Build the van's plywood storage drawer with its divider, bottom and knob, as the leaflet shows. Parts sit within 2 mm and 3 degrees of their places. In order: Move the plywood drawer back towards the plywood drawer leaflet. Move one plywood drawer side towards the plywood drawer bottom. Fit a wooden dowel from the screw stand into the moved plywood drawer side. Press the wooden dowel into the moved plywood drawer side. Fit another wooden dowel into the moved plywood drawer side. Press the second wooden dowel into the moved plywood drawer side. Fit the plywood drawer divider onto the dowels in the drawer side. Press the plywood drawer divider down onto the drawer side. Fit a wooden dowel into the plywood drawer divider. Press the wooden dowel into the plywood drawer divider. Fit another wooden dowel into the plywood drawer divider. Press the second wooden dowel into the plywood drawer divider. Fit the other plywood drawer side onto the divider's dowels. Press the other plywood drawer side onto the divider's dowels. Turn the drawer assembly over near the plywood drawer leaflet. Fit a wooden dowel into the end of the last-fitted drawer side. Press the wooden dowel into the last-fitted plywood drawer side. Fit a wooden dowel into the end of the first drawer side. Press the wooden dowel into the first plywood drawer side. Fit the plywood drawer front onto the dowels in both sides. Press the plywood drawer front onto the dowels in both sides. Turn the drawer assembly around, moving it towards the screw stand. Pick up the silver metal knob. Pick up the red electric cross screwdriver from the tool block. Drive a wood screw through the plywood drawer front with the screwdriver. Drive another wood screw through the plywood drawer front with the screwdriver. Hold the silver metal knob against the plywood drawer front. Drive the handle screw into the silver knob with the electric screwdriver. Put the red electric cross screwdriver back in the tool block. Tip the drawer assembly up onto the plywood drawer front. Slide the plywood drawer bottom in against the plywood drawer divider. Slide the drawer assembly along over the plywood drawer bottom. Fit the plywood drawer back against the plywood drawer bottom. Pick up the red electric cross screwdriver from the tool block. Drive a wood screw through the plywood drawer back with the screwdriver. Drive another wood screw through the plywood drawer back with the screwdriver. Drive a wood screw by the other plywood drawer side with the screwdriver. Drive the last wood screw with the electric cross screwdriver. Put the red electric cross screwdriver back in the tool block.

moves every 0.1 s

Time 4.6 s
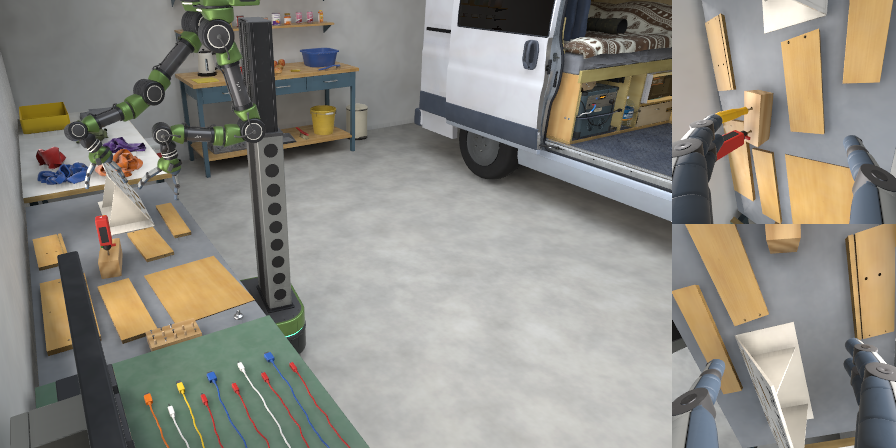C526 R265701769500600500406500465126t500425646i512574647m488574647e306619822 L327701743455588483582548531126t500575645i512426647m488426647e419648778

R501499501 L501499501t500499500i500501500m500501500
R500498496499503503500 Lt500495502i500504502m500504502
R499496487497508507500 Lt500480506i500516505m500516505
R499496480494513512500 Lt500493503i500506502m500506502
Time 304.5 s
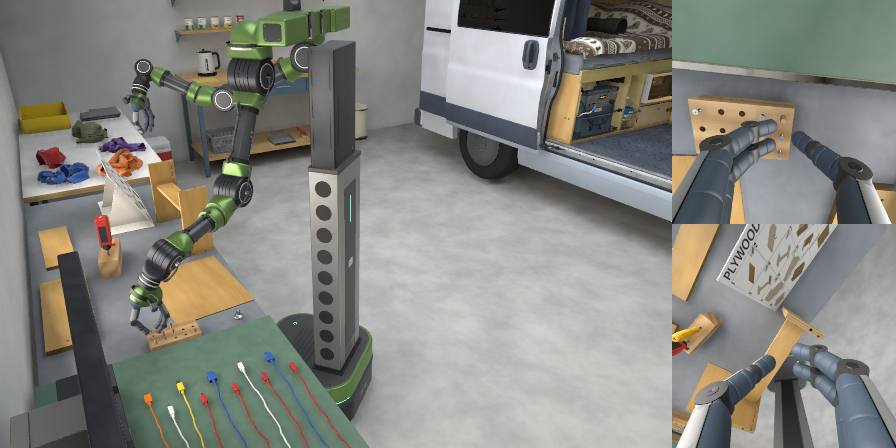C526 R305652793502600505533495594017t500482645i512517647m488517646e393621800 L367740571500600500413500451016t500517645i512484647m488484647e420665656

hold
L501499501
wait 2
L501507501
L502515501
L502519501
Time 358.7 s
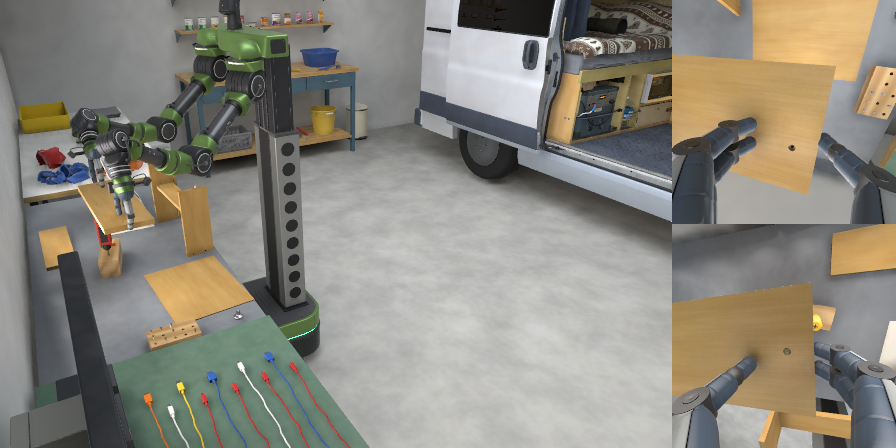C526 R289677711511597479448524582060t500461646i512538647m488538646e321654805 L340676632485597518553524418064t500544646i512463647m488462647e380654705

B453445499
Rm500471493 B453445499
B454446500
B455447500
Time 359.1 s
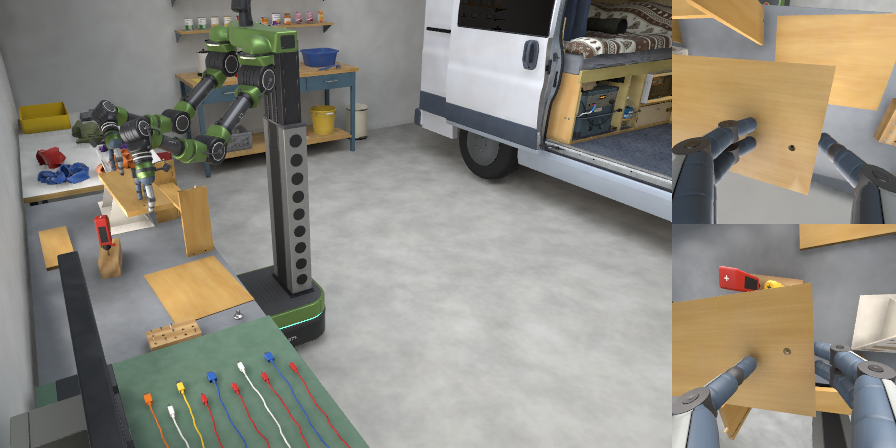C526 R295677742511597479448524582060t500461646i512538647m488538646e328654836 L346676664485597518552524418064t500544646i512463647m488462647e386654736

B456449499
B458450499
Ri500475494 B460452499
B462455500
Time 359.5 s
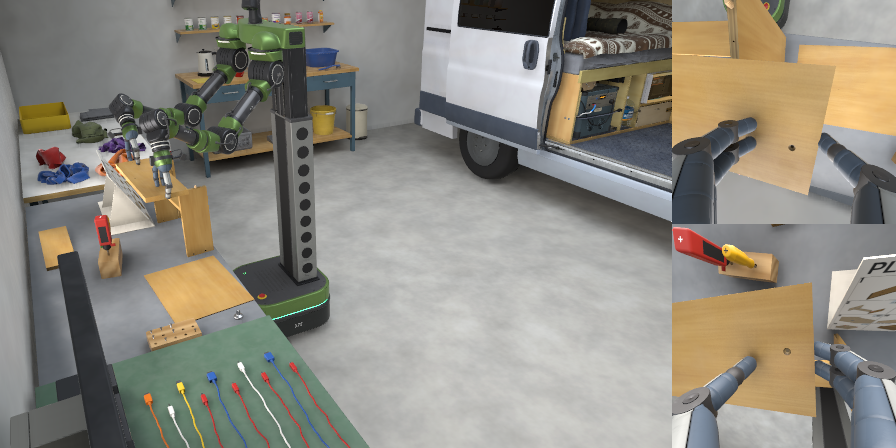C526 R301677771511597479448524582060t500461646i512538647m488538646e334654865 L352676692485597518552524418064t500544646i512463647m488462647e392654764

B464458500
B467462500
B470465499
B473469499
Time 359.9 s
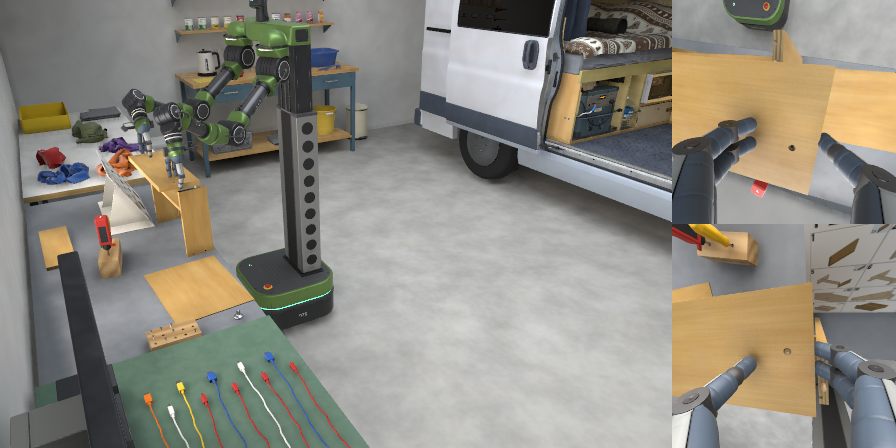C526 R305677793511597479448524582060t500461646i512538646m488538646e338653887 L357676715485597518552524418064t500544646i512463647m488462647e396654787

B477472500
R508495493 B481477500
B484481500
B487486500
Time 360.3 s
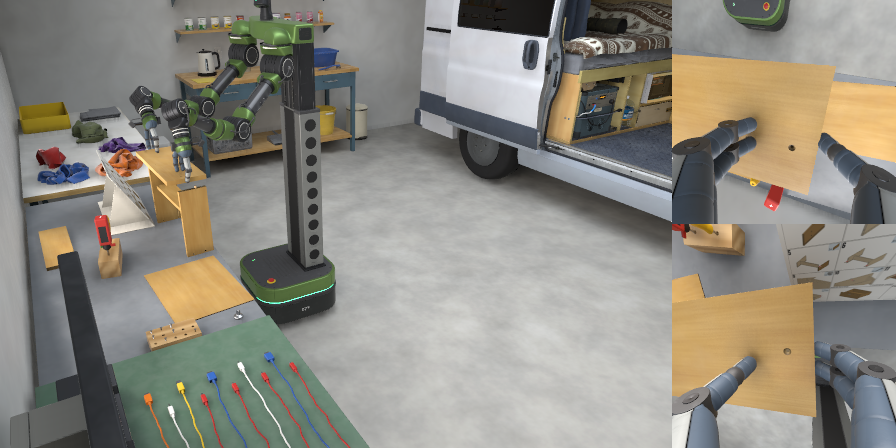C526 R308677806511597479448524582060t500461646i512538646m488538646e341653900 L359676727485597518552524418064t500544646i512463647m488462647e399654800

B492490500
B496495500
hold
Ri500475494
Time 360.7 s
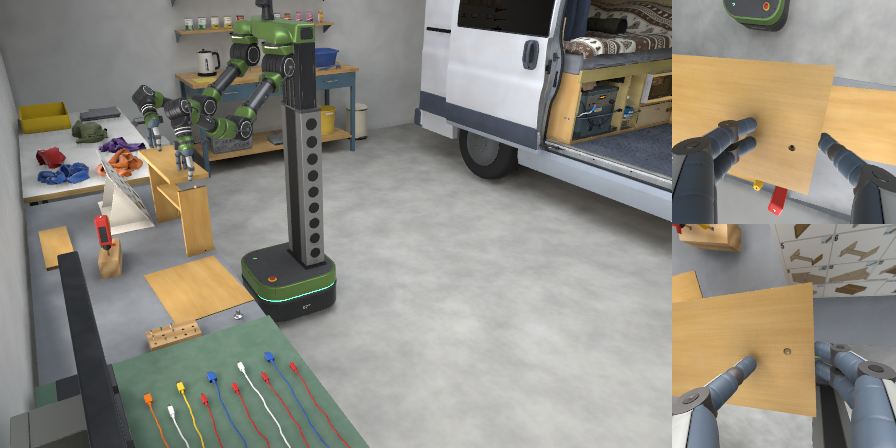C526 R309677810511597479448524582060t500461646i512538646m488538646e342653904 L360676732485597518552524418064t500544646i512463647m488462647e400654804

hold
hold
hold
hold
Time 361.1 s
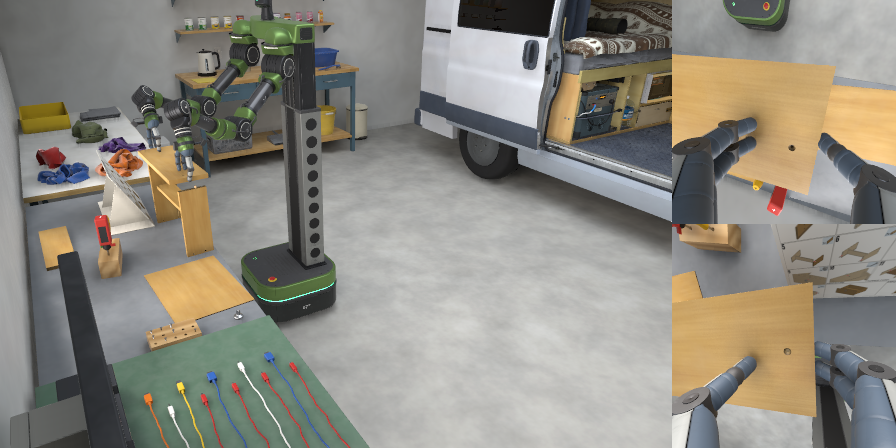C526 R309677810511597479448524582060t500461646i512538646m488538646e342654904 L360676731485597519552524418064t500544646i512463647m488462647e400654804

hold
hold
R507497487498498499500 L494501505502500501500
R506497481 L496502501502499501500
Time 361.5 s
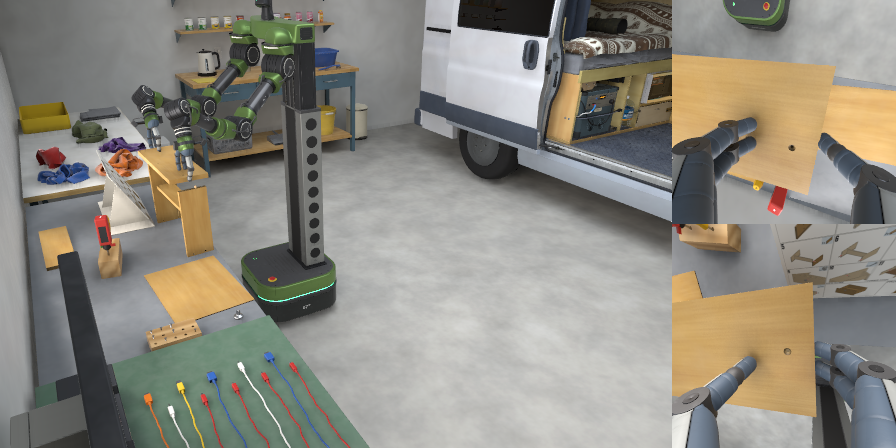C526 R309677810511597479448524582060t500461646i512538646m488538646e342653904 L360677731485597519552524418064t500544646i512463647m488462647e400654804

R507498477498497498500 L497503498502499500500
R508500478 L498503498503499500500
R510499483498498497500 L496502502503500500500
R510497488498499498500 L495501506
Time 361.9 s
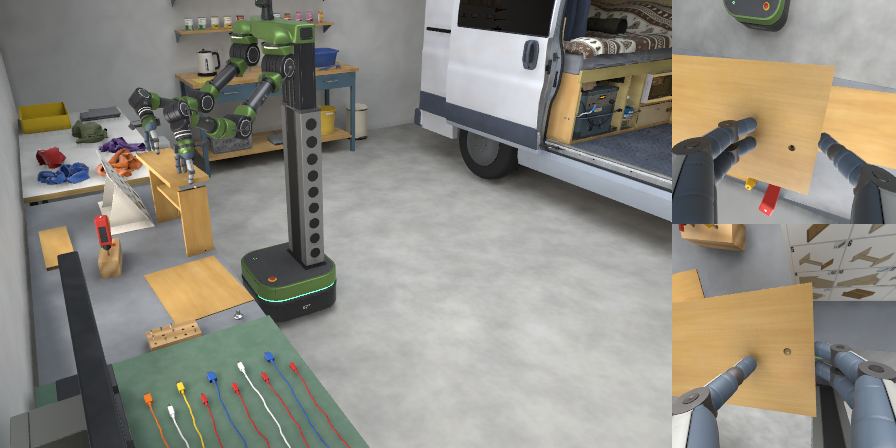C526 R308679804513597480447524581060t500461646i512538646m488538646e340647900 L361678727486597519555524420064t500544646i512463647m488462647e400651801

hold
hold
hold
R510501496 L492504511
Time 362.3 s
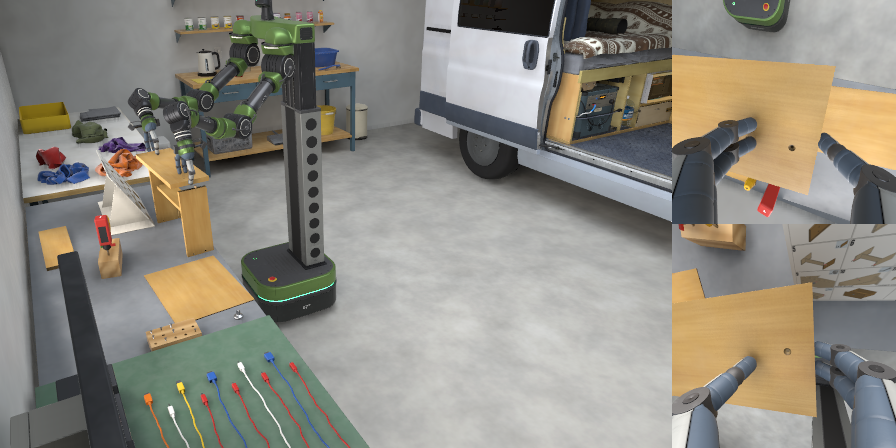C526 R308679804513597480447524581060t500461646i512538646m488538646e340646900 L361678727486597519555524420064t500544646i512463647m488462647e400651801

R511506497 L491510511
R510507497498500500500 L491512512
R510505496 L492509512
R509502495 L493507511
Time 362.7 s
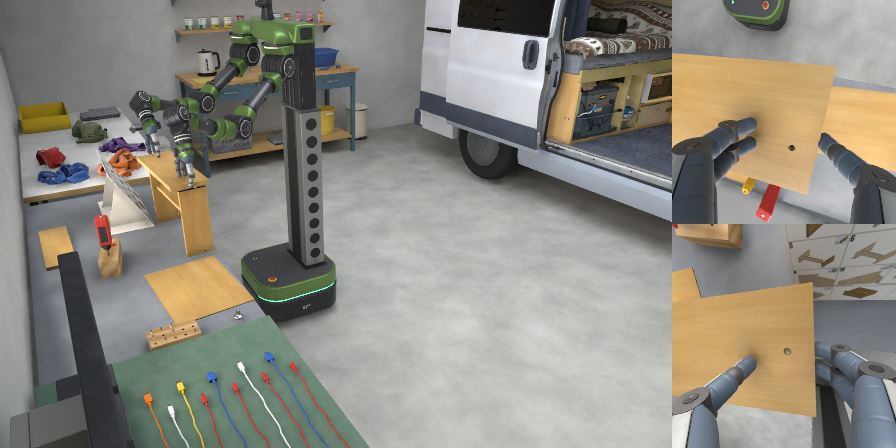C526 R308682805513597480447523581060t500461646i512538646m488538646e341648901 L361682727486597519555524420064t500544646i512463647m488462647e400652802

R510501494 L494506511
R509501494 L494506510
R510501494 L494505510
R509500494 L493503510
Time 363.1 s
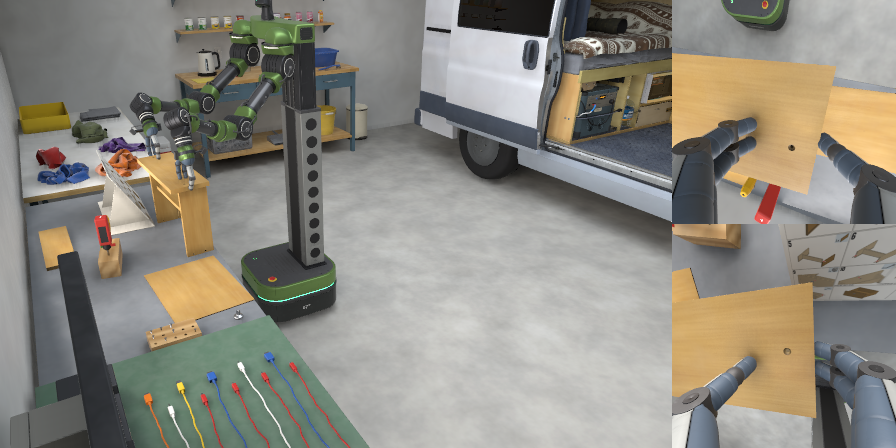C526 R308684805512597480447523581060t500461646i512538646m488538646e341649901 L361684727486597519555524420064t500543645i512463647m488462647e401653802

Ri500476495
Rm500471493
hold
hold
R506497498497499498500t500508500i500493499m500491499 L496500506t500491499i500508500m500508500
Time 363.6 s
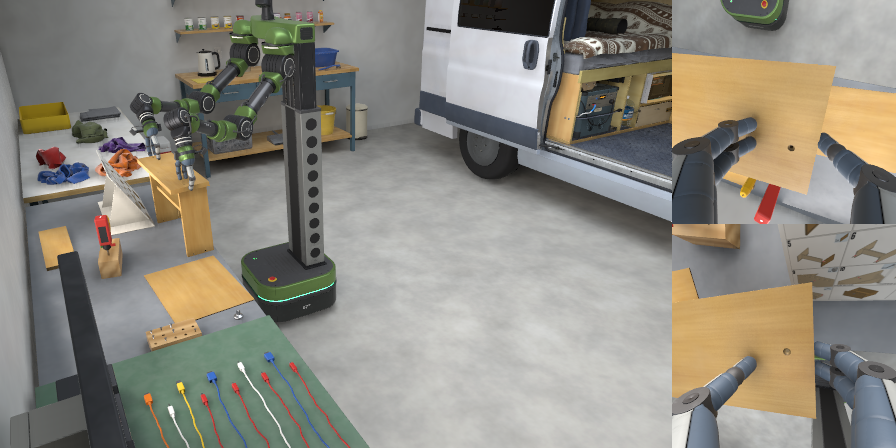C526 R308685805512597480447523581059t500461646i512538646m488538646e341648901 L361684727486597519555524420063t500543645i512463647m488462647e401653802

R502496502498499497500t500512500i500498500m500498500 L499500502t500498500i500512500m500512500
R499495506t500512500i500499500m500499500 L502499498502501500500t500499500i500512500m500512500
R495492510t500512500i500499500m500499500 L505497494502500500500t500499500i500512500m500512500
R496481510500500499500t500503500 L507492493i500505500m500505500
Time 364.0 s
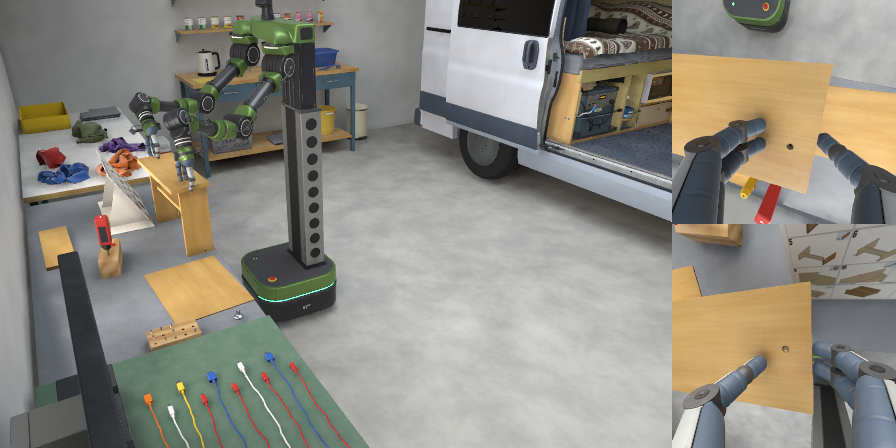C526 R308684805515597479447525581049t500472646i512539646m488539646e340649902 L361684727486597521554525420054t500544645i512472647m488473647e401651801

R499471509503500501500t500511496i500489499m500489499 L507485494500500500500t500479497i500513496m500513496
R507471511509500506500t500525488i500475495m500475495 L505475501497500498500t500460488i500525489m500525489
R514479516515500511500t500504500i500494500m500494500 L504470509494500496500t500451478i500534483m500534483
R515489517516500512500t500496504i500494502m500494502 L505476519489500493500t500505503i500496504m500496504
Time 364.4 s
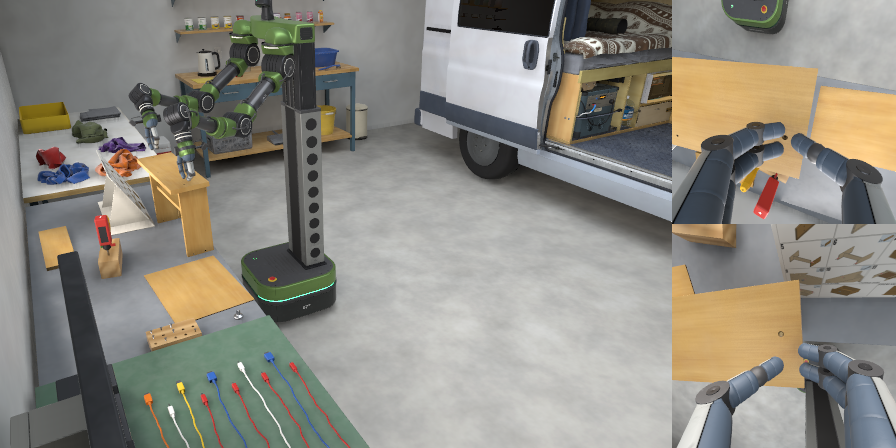C526 R309675809509599488445515582013t500492639i512522644m488522644e341647900 L363677725488597519555522419000t500508636i512498638m488499638e400649800

R512495515513500510500t500491505i500499502m500499502 L506486525485500491500t500514510i500485509
R507498510t500515493i500484496m500485496 L506494525485500491500t500512510
Rt500499501i500497500m500497500 L504497520489500493500t500502503
Ri500497501m500497501 L503498512494500495500t500498500i500499500m500499500
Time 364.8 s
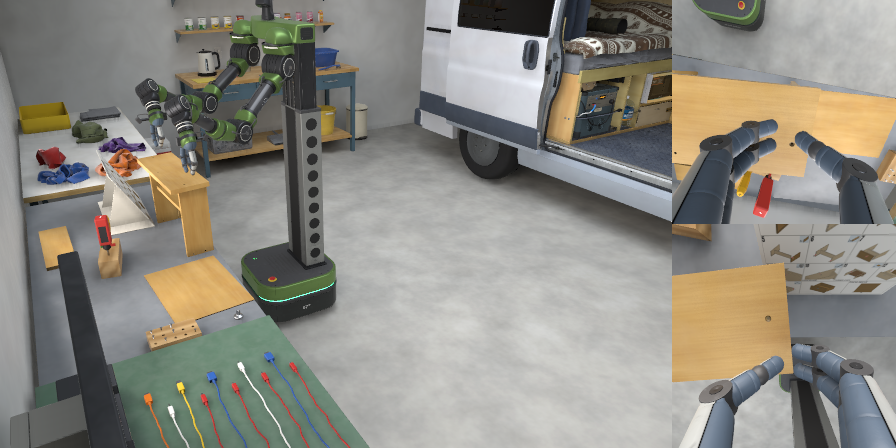C526 R312674813500600499445501583007t500492641i512516644m488516644e345648898 L365674732498600502556503417019t500520645i512484646m488484647e399659809

R501499501501500500500t500501500i500496499m500496499 L502499506t500498500i500499500m500499500
Rt500520489i500482493m500482493 L501499503499500499500m500499500
R501499501t500496501i500500501m500500501
hold
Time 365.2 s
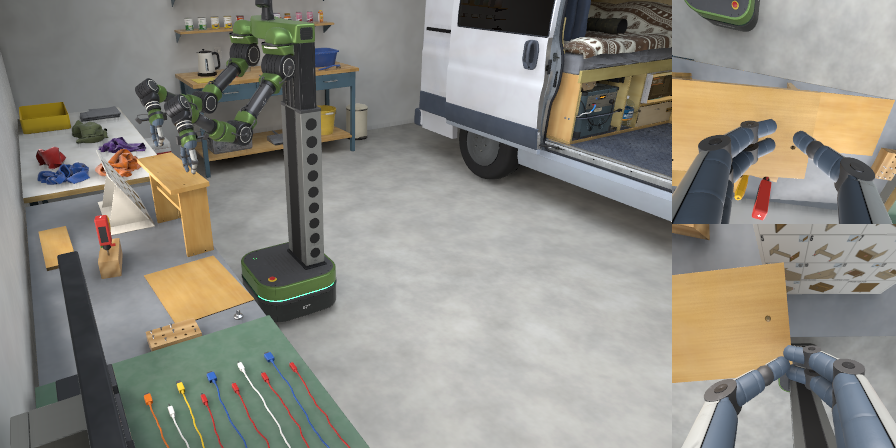C526 R312674813500600500445500583000t500497639i512508643m488508643e345647898 L365674733500600500556500417018t500519645i512484646m488484647e399661811

hold
hold
hold
L501499501
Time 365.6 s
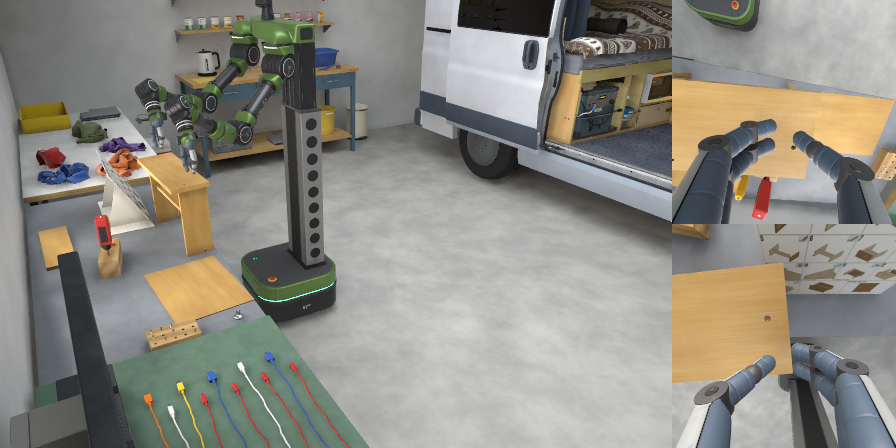C526 R312674813500600500445500583017t500482645i512516647m488517647e345647898 L365674734500600500556500417018t500518645i512483646m488483647e399661811

hold
hold
R501508502 L501508501
R501517502499499500500 L501516501
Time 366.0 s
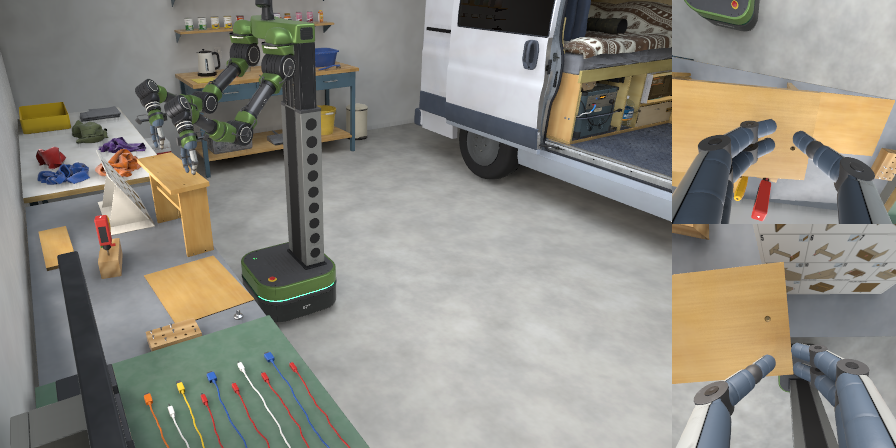C526 R312676813500600500445500583017t500482645i512516647m488517647e345648898 L365676733500600500556500417018t500518645i512483646m488483647e399661811

R501520502 L501519501
R501516502 L501515501
R501512502 L501511502
R501510502 L501509502
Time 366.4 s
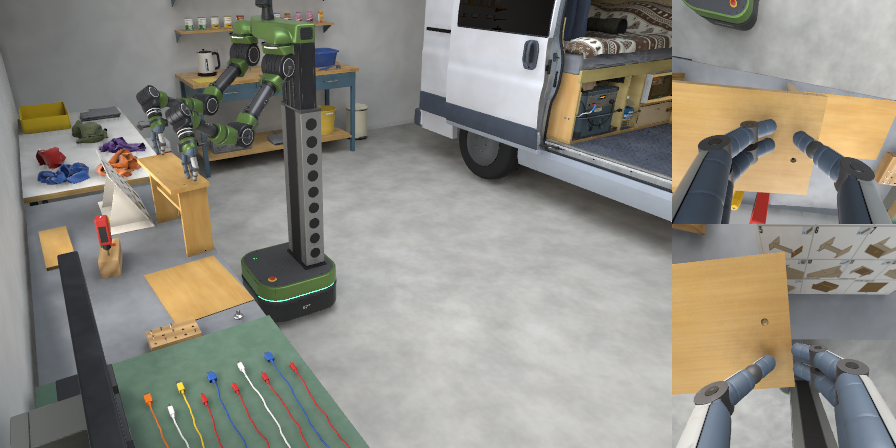C526 R312681813500600500444500583017t500482645i512516647m488517647e345650899 L366681733500600500556500417018t500518645i512483646m488483647e400663812

R500509501 L500509502
R500508501 L500509502
R500510502 L500509502
R500512502 L500512501
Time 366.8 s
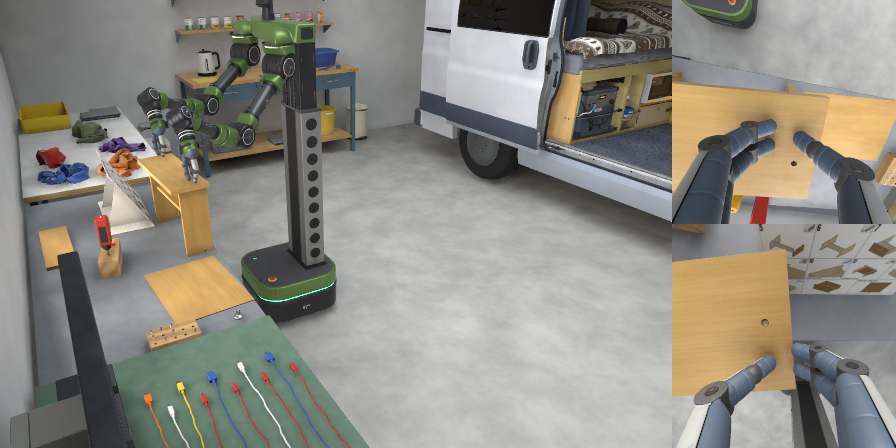C526 R312683813500600499444501583017t500483645i512516647m488517647e346651899 L366683733500600499556499417018t500519645i512484646m488484646e400664813

R500514502t500499501 L500514501
R500516502 L500515501i500499501
R499517502t500498502 L500517501t500499501m500499501
R499519502 L500520501
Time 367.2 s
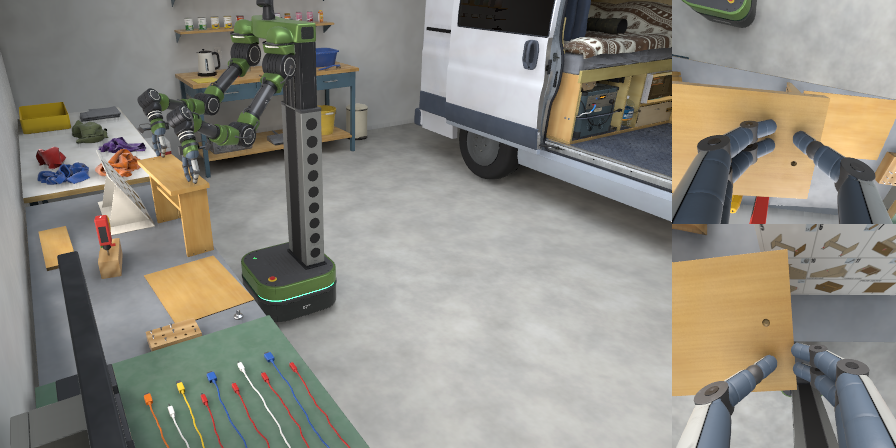C526 R312684813500600497444503583015t500484644i512516647m488517647e346651900 L366684733499600498556499417018t500518645i512483646m488483646e400664813

R499519502t500497503
Rt500496503 L500521500
Li500499502m500499501
R499520502t500495503
Rt500494504
Li500498502
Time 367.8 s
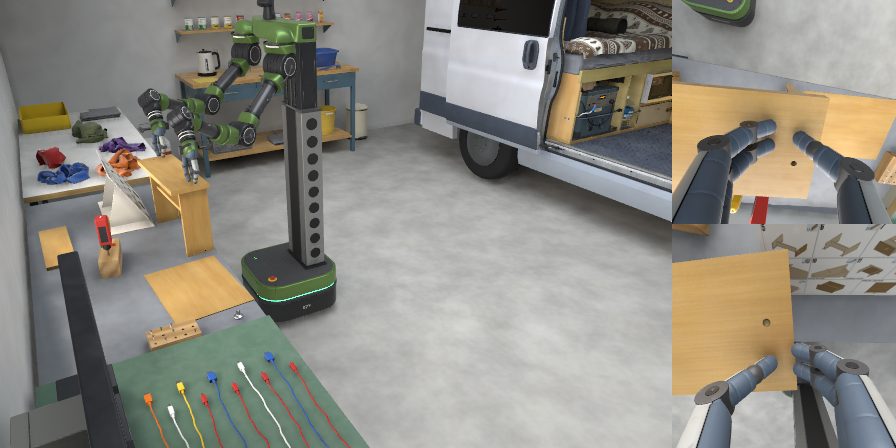C526 R312684813501600496444504583015t500484644i512516647m488517647e345651900 L366684734499600498556498417018t500518645i512483646m488483646e400664813

Rt500493504 L500521500
hold
R499520501t500492504 Lm500498501
hold
R499522501 L499523500i500498503m500498502
R498524501t500491504 L499525499
R498526500 L499526499t500499501
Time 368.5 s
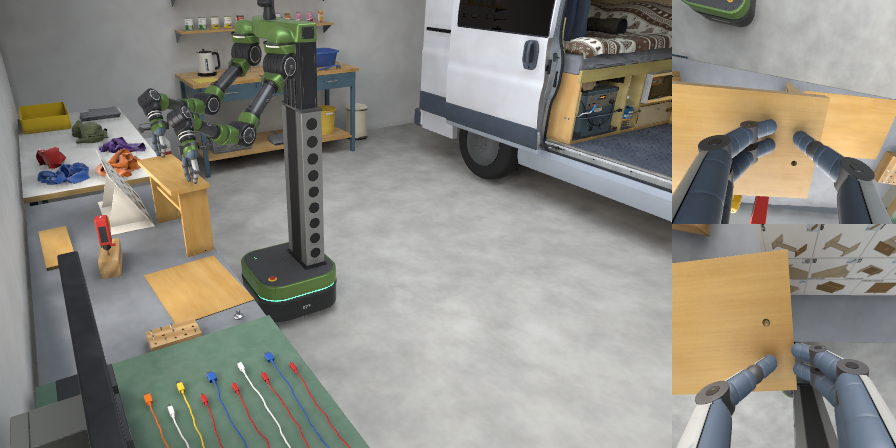C526 R312684813501600496444504583016t500484645i512516647m488517647e345651900 L366684734499600498556498417018t500519645i512484646m488484646e400664813

R498528500t500490505 L498528499i500497503
L498529498
R497529500505500501500t500489505 Lt500498501
Li500496503m500497502
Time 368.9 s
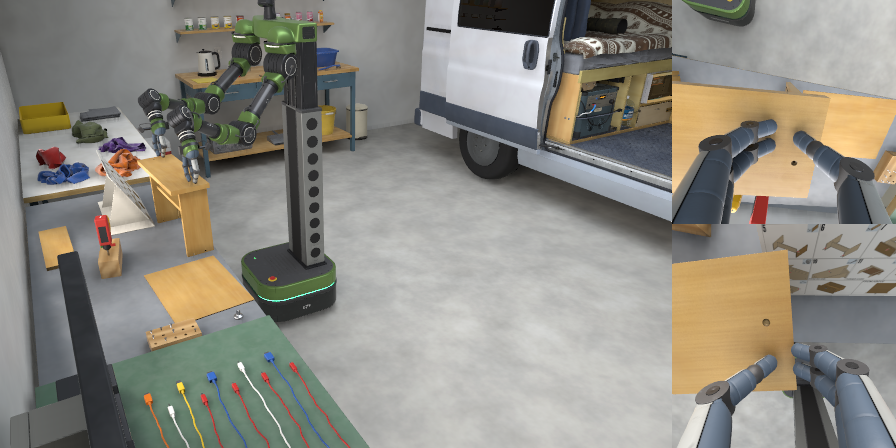C526 R312684813501600495444505583015t500484645i512516647m488517647e345651900 L366684734499600497556498417017t500519646i512484646m488484646e400664813

hold
Rt500488505 Lm500496502
R498529499
Li500495504
Rt500487505
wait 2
R496528499t500486505 L497528498i500494503m500495501
R495527498 L496527497t500497500
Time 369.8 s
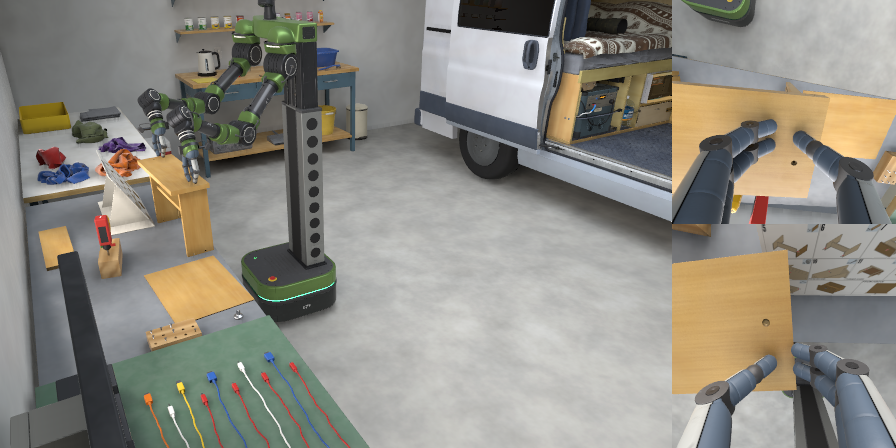C526 R312684813501600495444504582016t500483645i512516647m488517647e345650900 L366684734500600497556498417017t500518646i512484646m488484647e400664813

R496527498t500485505 L497527497
R498527498 L499527497
R499527498 L500527498
R500527499t500485506 L500527499i500494504m500496502
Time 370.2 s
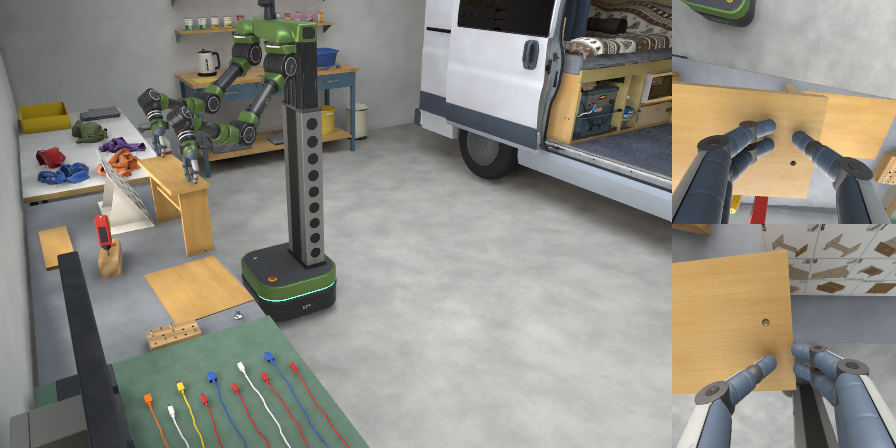C526 R312684813501600496443504582016t500483645i512516647m488517647e345650899 L366684733500600498556498417018t500517646i512483646m488483646e400664812

R499527501t500484506 L499527501
R499527502 L498527502
R498527501t500484505 L498527501t500499500
R498528499 L497527499
